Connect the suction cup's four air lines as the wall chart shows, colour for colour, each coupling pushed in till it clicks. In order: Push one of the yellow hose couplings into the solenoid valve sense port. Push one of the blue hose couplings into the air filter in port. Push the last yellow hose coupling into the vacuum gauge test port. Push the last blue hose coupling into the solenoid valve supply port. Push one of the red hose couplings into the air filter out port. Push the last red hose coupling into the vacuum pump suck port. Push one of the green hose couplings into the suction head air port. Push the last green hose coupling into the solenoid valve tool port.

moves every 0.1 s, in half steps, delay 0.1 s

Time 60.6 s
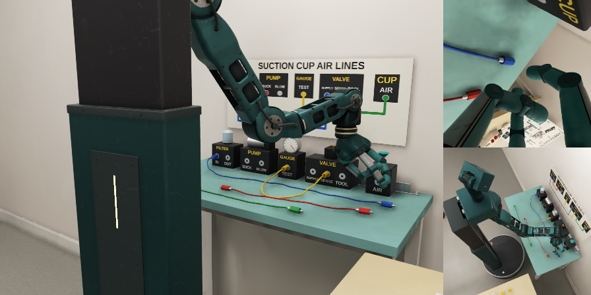C512 R606579510556574463562433459035t500529607i520512652m480512652e526536497

R509542493500502500500
R505540495
R502534498
R500526500
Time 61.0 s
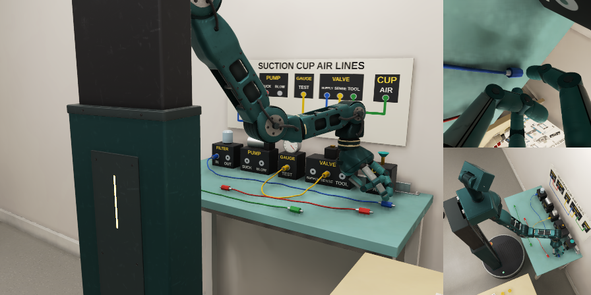C512 R608588509555574462562433458035t500529607i520512652m480512652e527535496

R500518500
R500510500
hold
hold
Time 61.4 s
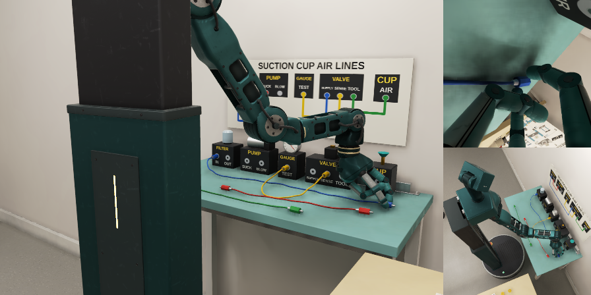C512 R608592508555574462562433458035t500529607i520512652m480512652e527535496

hold
R498500500i489494499m511493498
Ri483490491m517490491
Ri483490491m517490491
Ri483490489m517490489
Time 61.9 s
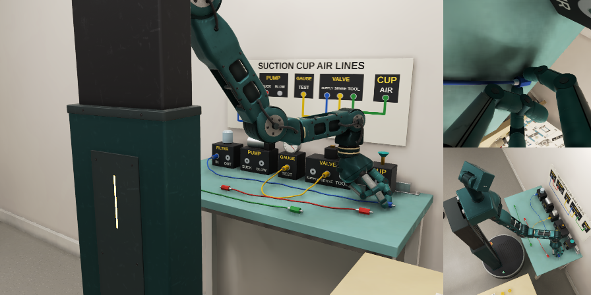C512 R608592509555574462561433458025t500530607i515508652m487508651e527535496

Ri483490489m516491489
hold
hold
hold
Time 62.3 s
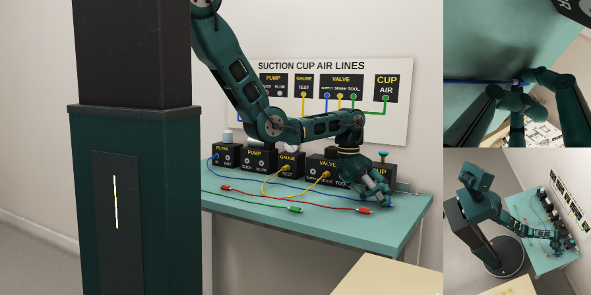C512 R608592508555574462561433458023t500529607i514508650m488507649e527535496

Rt500500499
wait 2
R500482500
R498460502500498500500
R488442510500488498500
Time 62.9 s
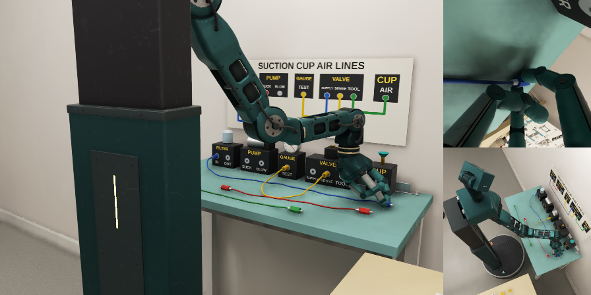C512 R608591508555575462562433458023t500529606i514508650m488507649e527536496

R474436520500478500500
R461446530500464500500
R451460537500454498500
R449474540501450492500
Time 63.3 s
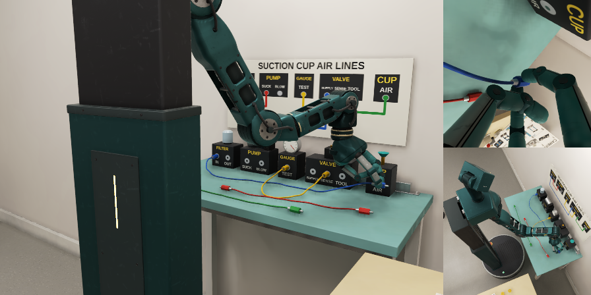C512 R603579513560575472567433468023t500529606i514508650m488507649e522538495

R449484538504452488500
R449488538504452488500
R449490540502452488500
R451492541500450490500
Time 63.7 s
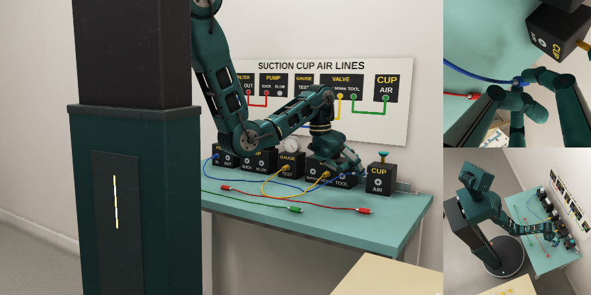C512 R591574523572569501569428495023t500529606i514508650m488507649e507545490

R451494541499450492500
R450494543499450496500
R450498545496450497500
R452500545496448497500
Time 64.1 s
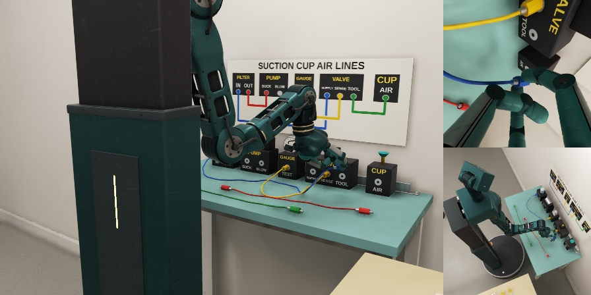C512 R580572533570566527563425520023t500529606i514508650m488507649e500547487

R454502545496450497500
R457504542496454497500
R459504538496458497500
R466504533496462497500
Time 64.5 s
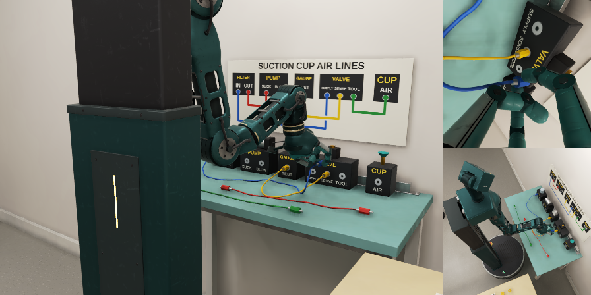C512 R570573542558566548550425543023t500529606i514508650m488507649e497548486

R473502528498468498500
R478502523498476500500
R483502516500482500500
R490502509500490500500
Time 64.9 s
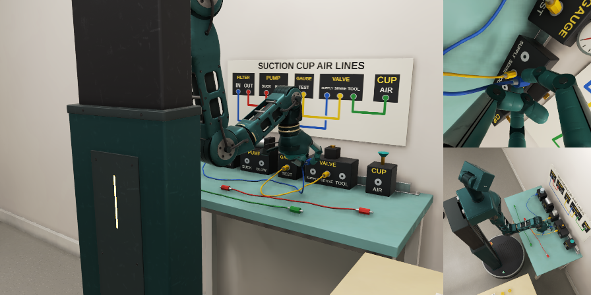C512 R564573548547566559538425554023t500529606i514508650m488507649e496548486

hold
hold
hold
R502510500498500502500
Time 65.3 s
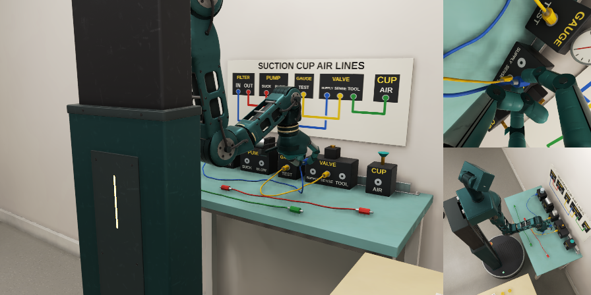C512 R563574549545566560537425555023t500529606i514508650m488507649e496548486

R504522503495498505500
R505530505492496509500
R508534503492496509500
R507532505492496509500
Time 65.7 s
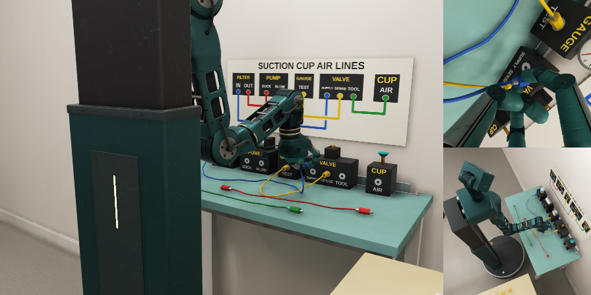C512 R564578550542569559538428558023t500529606i514508650m488507649e498547488

R507528507493496507500
R507518509
R508510511498498502500
R515502519
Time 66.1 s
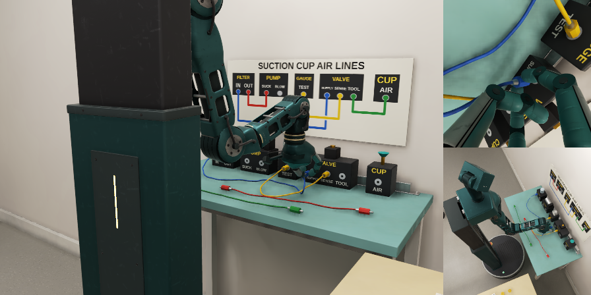C512 R565584551537574556540433562023t500529606i514508650m488507649e501547490

R520500526
R521500530
R519500530
R518496525
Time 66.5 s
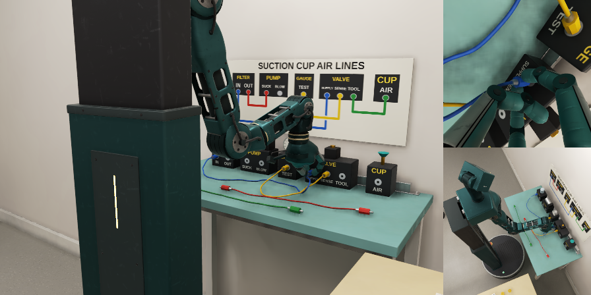C512 R569584556536575556540433563023t500529606i513508650m488507649e505545494

R518498525t500500499
R518498523
R513500518t500500501
R505498507
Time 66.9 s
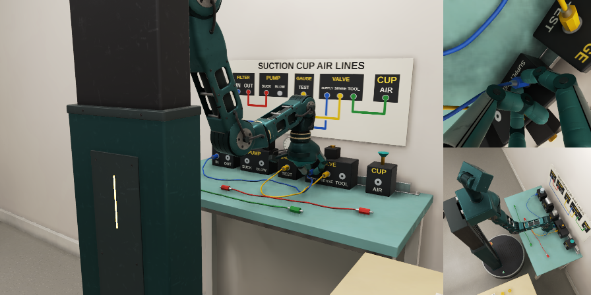C512 R570584558536575555541434563023t500529605i513508649m488507648e507544496

R498498498
R498498498
hold
hold
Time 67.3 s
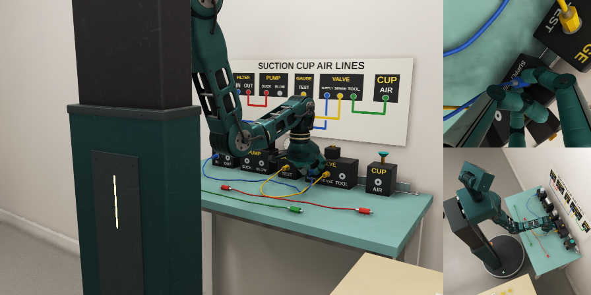C512 R570584557536574556540433563023t500529607i513508650m487507648e506544495

Rt500500498i501500498m499500498
Ri508505498m492505498
hold
Ri508505498m492505498
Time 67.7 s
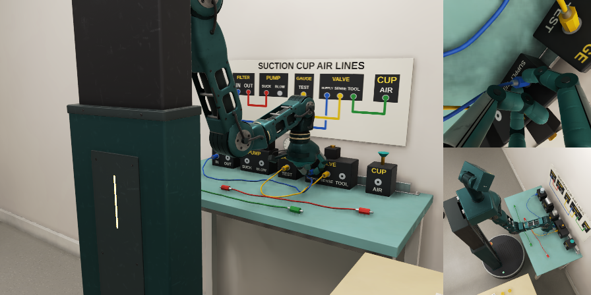C512 R570584557537574556540433563029t500529605i517510648m484509647e506544495

Rt500500501i505503503m494503503
Rt500500502i500500504m499500504
Ri497498503m503498503
Ri497498502m504497503
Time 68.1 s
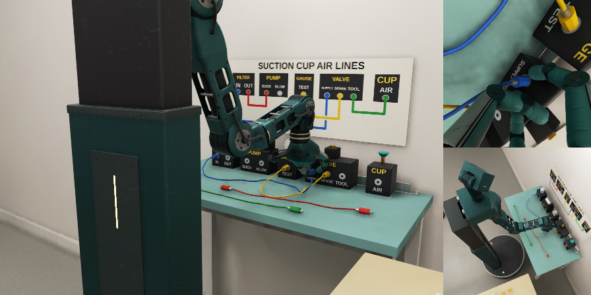C512 R570584557536574556540433563039t500530605i523513650m477513649e506544495

Rm502499503
Rm500500502
Rm499501501
Rm498501501
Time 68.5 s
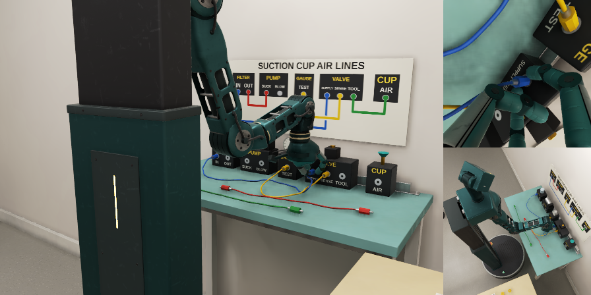C512 R570584557536574556540433563034t500530606i520512652m481511652e506544495

R500498498
R493480491503498496500m497502501
R482462485505494493500m497502501
R463456478508482489500m499500500
R447460475509468485500m501499500
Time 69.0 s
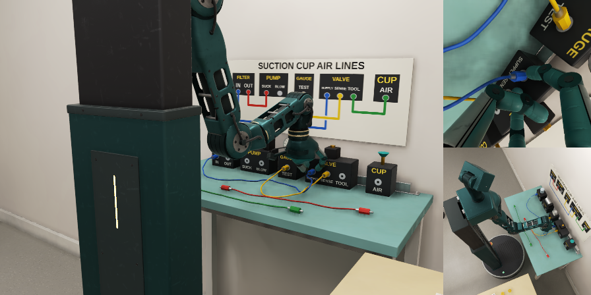C512 R567578555537571559535430562036t500530606i520512652m478513653e502546491

R437470477507454485500
R432480481502448486500
R432490483500446488500
R430494482498444488500
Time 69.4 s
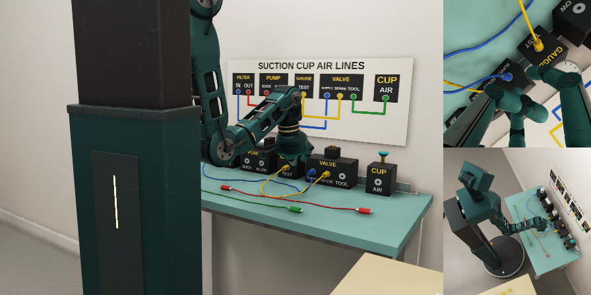C512 R553573551522566572506426567035t500529607i520512652m479512653e493548484

R430494482496444489500
R428496482495444491500
R428500484493444493500
R428504484493444493500
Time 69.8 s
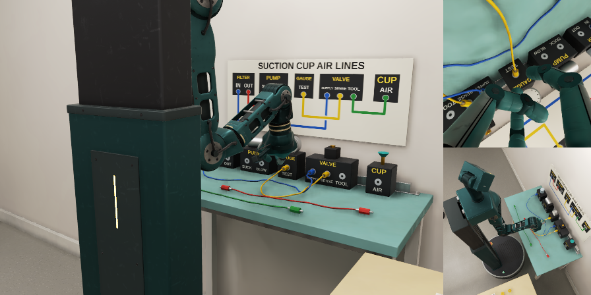C512 R537572547497567574473428564035t500530606i520512652m479512653e487549479

R428510484493442493500
R430512484493444495500
R434516485492448497500
R441518488492452499500
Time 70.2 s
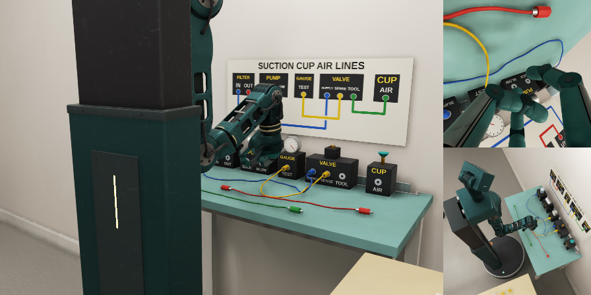C512 R523573543474572565448433553035t500529607i520512652m479512653e484549477

R449518490492460501500
R459516491493466503500
R469512493496474501500
R476508496498482500500
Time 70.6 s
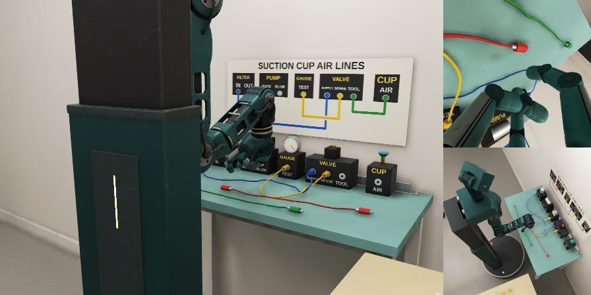C512 R511578540455575548433436537035t500530606i520512652m479512653e483549475

R486504498500490500500
R496502499
hold
hold
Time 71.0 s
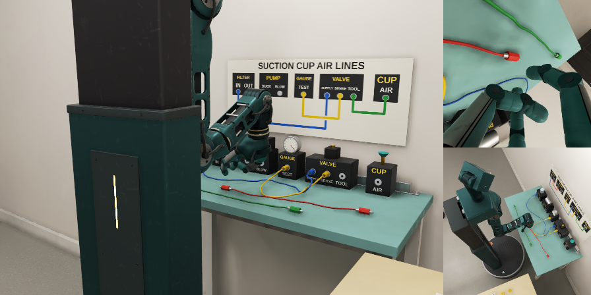C512 R508578540452575545430436533035t500529607i520512652m479512653e482549475

R497510504495500503500
R493524505490500509500
R491534507488500512500
R491540507488500512500
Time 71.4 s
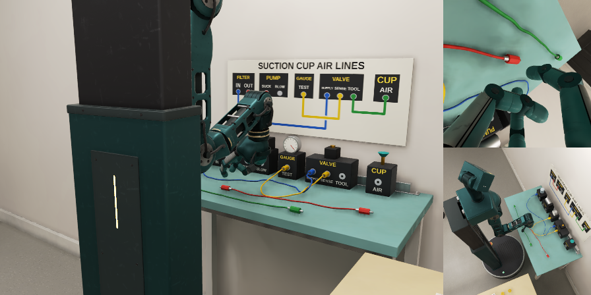C512 R507582540449575542433435535035t500530606i520512652m479512653e484549476

R493540507488500510500
R497536504491500507500
R500530502
R500524500
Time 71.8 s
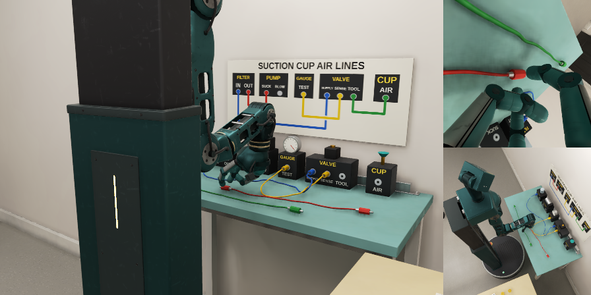C512 R506589541444574536437433540035t500529606i520512652m479512653e485549478

hold
hold
R500500500
hold
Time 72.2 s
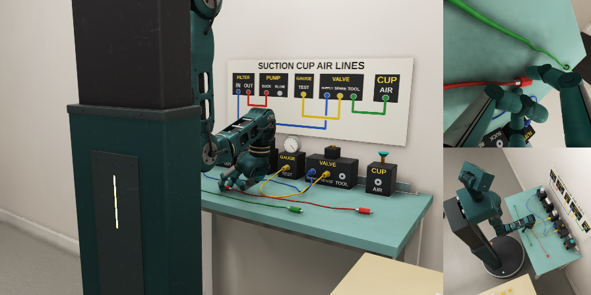C512 R506592541444575536437433540035t500529607i520512652m479512653e485549478

Ri492495501m509495500
Ri483490491m517490491
Ri483490491m518490491
Ri483490490m517490490
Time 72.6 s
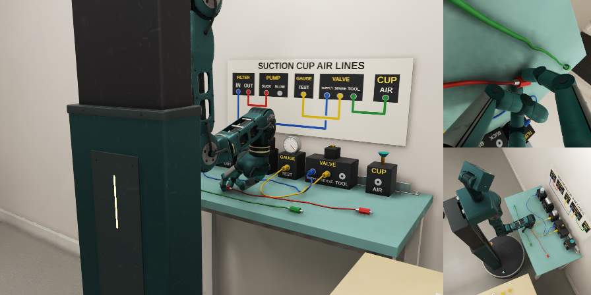C512 R506592541444575536437433540024t500530606i513507650m486508651e485549478

Ri484490489m517490489
hold
hold
hold
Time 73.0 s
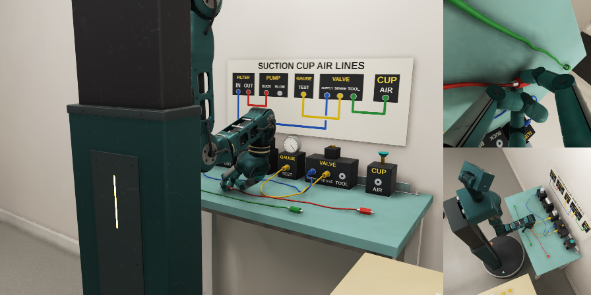C512 R506592541444574536437433540023t500529606i512507649m486508651e485549478

Rt500500499
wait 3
R500480500502500498500
R498460502507502495500
R496442513514514490500
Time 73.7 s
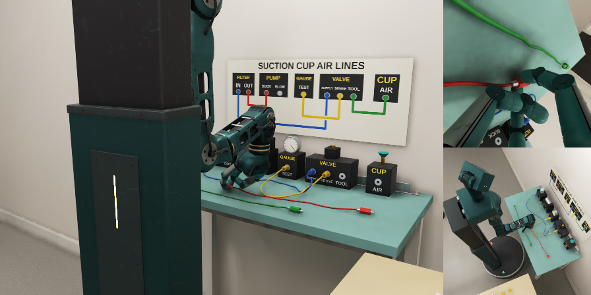C512 R506588542446575538436434539023t500529606i512507649m486508651e485549477

R492438527516526490500
R489448545515538496500
R487462557512546502500
R488474563509550508500
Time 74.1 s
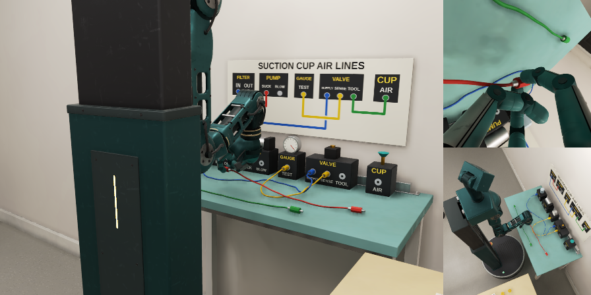C512 R504577551461572558445432548023t500529605i512507649m486508651e483549475

R487482565509552510500
R486486563506554511500
R486488563504552511500
R485490564504552511500
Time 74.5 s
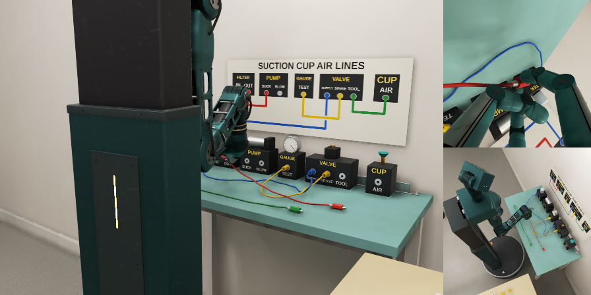C512 R502574563479567571468427560023t500529605i512507649m486508651e484549476

R487494565504554511500
R487496565504554513500
R485498564504552513500
R485498564500552512500
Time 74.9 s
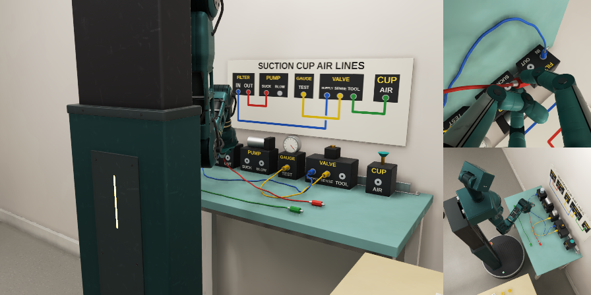C512 R499573579506564576503424564023t500529606i512507649m486508651e486549487

R488500563498552510500
R488502561496548510500
R489504555495544507500
R490502547495538505500
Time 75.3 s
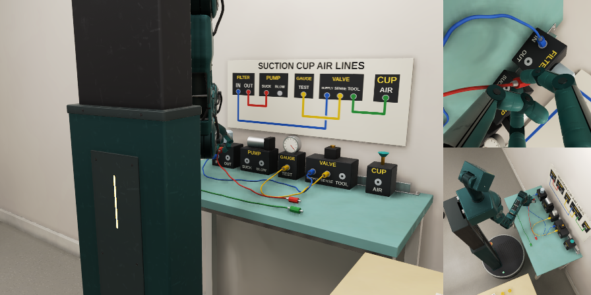C512 R497573591528567568530426560023t500529605i512507649m486508651e485546501

R492502539495530505500
R493500529495522505500
R497500520495516503500
R498500510496510501500
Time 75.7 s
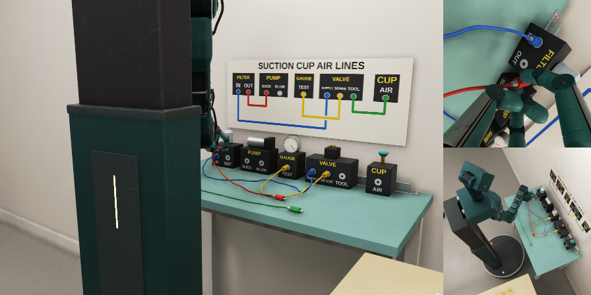C512 R496574598538571560543429556023t500529606i512507649m486508651e483542511

R499500504
R500500500500500500500
hold
R500502500
R500510502
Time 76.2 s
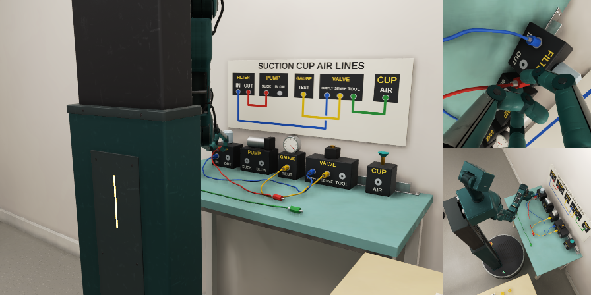C512 R495574598539571558544430556023t500529605i512507649m486508651e483542512

R500522502496502499500
R502532502
R501534504496502499500
R503532505494502499500
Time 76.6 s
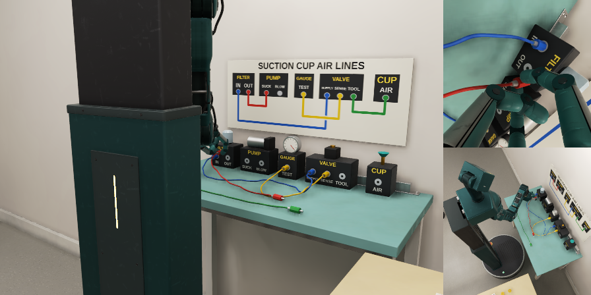C512 R496578599540572557544431557023t500529605i512507649m486508651e483541513

R503526507496502499500
R507518509498502502500
R510510514
R515502521
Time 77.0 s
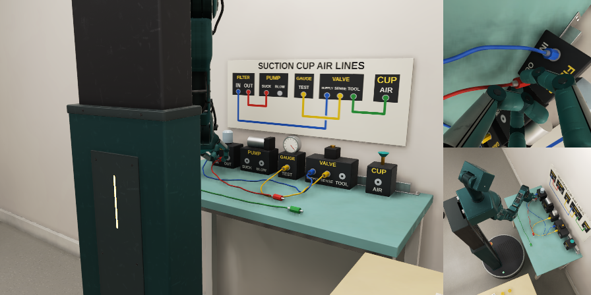C512 R497584601541574554545432558023t500529606i512507649m486508651e484540515

R518500525
R521500530
R522500528
R520496528
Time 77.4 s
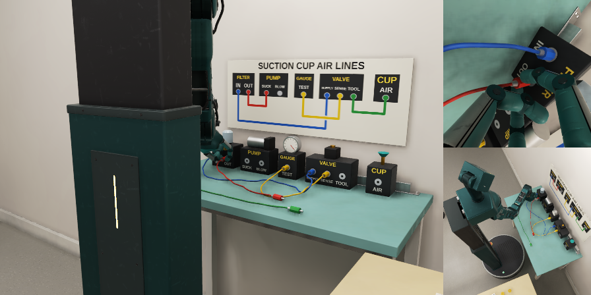C512 R500584605541574553545433559023t500529605i512507649m486508651e485538519

R520496528t500500501
R518498525502502498500
R512500516
R505498507t500500499
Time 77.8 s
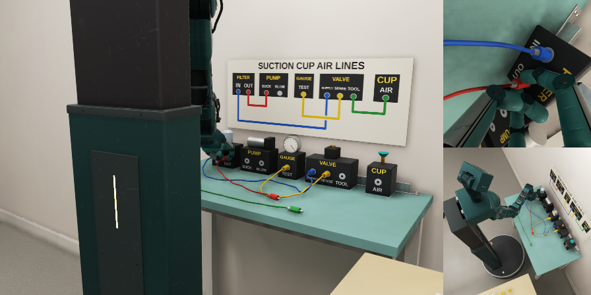C512 R501584607541575553545433559023t500529607i512507648m486508649e485537522

R500498498t500500498
R500498498
hold
hold
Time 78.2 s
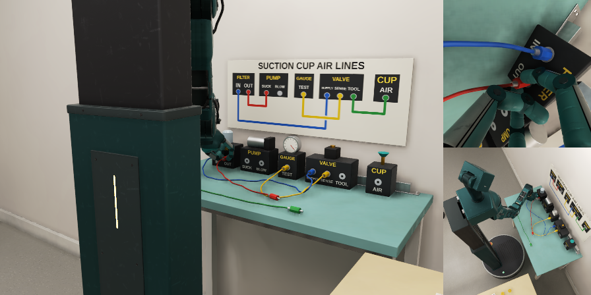C512 R501584607541574553545433558023t500529605i512507649m486508650e485537521

Rt500500501i501501498m500500498
Rt500500502i508505499m492505499
Ri508505498m492505498
Ri508505498m492505498
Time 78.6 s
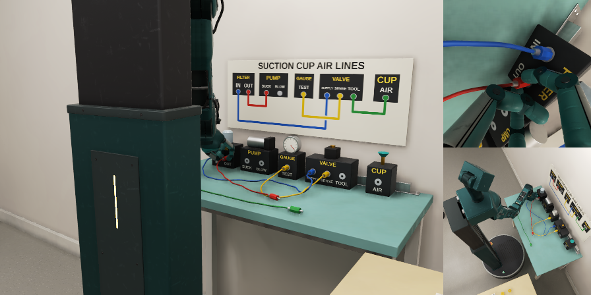C512 R501584607541574553545432558029t500530606i516509648m483510649e485537521

Ri506504502m495503502
Rt500500498i502501504m499500503
Ri497498503m503498503
Ri497498503m503498502
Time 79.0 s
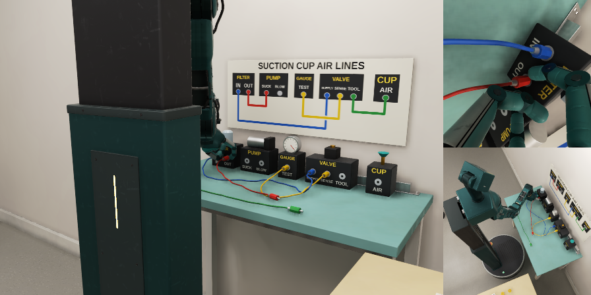C512 R501584607541574553545432558039t500529605i523513650m477513650e485537521

Rm502499502
Rt500500501i500500502
hold
Rt500500502
R498498498
R495482491
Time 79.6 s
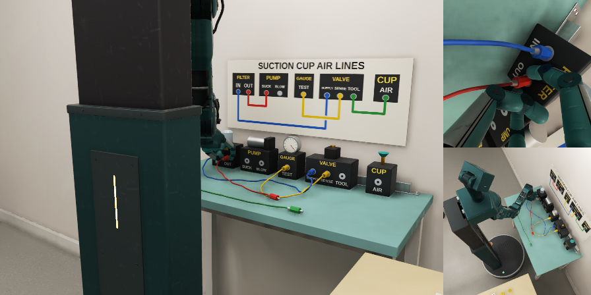C512 R501584607541574553545432558035t500530606i521512653m479512653e485537520

R495464481500504500500
R503456460502518500500
R516460440506530501500
R528470426512540502500
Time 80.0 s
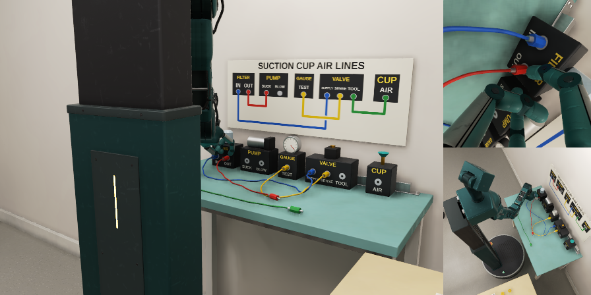C512 R501577600545573551550432553035t500530607i521512653m479512653e484540515

R535480421516546503500
R540488419516550503500
R544492420513552504500
R544494420512552504500
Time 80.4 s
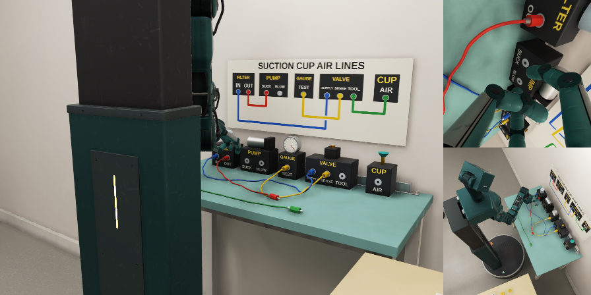C512 R509572583559570540566429526035t500529607i521512653m479512653e485545502

R544496420509552506500
R544498418509552506500
R544500416507552505500
R544504416505554505500
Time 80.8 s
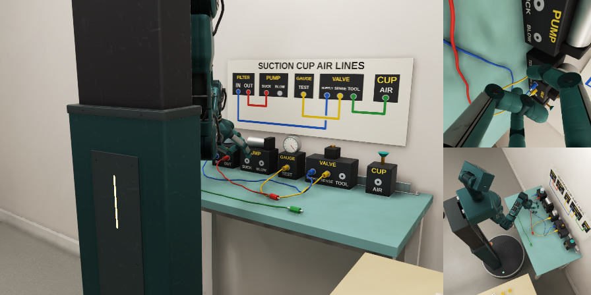C512 R519572565568570521573432494035t500530607i521512653m479512653e486548492

R546506418505554507500
R545510420501552506500
R544514420497550506500
R541518426495548505500
